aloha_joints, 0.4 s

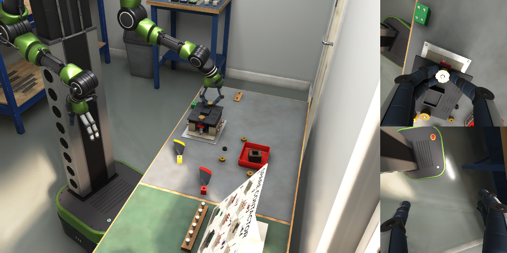R joints -7 -31 106 6 -112 11, 175 -201 888, 4 -1 -100, 100 -5 4, 126, tips 0 -75 146, 12 74 147, -12 74 147. L joints 12 -7 84 -19 -43 -148, 434 319 859, -5 -3 -100, 83 55 -6, 17, tips 0 18 145, 12 -17 146, -12 -16 146. Torso joints 840. Base. Camera 1189 -873 1732, -48 66 -58, 80 60 2
[0.210, -0.130, 1.459, -0.335, -0.751, -2.587, 0.14, 0.000, 0.018, 0.145, 0.012, -0.017, 0.146, -0.012, -0.016, 0.146, -0.122, -0.547, 1.848, 0.103, -1.947, 0.184, 1.00, 0.000, -0.075, 0.146, 0.012, 0.074, 0.147, -0.012, 0.074, 0.147, 0.840, 0.000, 0.000, 0.000]

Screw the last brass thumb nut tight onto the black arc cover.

[0.227, -0.141, 1.479, -0.245, -0.720, -2.741, 0.21, 0.000, 0.023, 0.145, 0.012, -0.021, 0.146, -0.012, -0.021, 0.146, -0.123, -0.548, 1.847, 0.104, -1.947, 0.185, 1.00, 0.000, -0.075, 0.146, 0.012, 0.074, 0.147, -0.012, 0.074, 0.147, 0.840, 0.000, 0.000, 0.000]
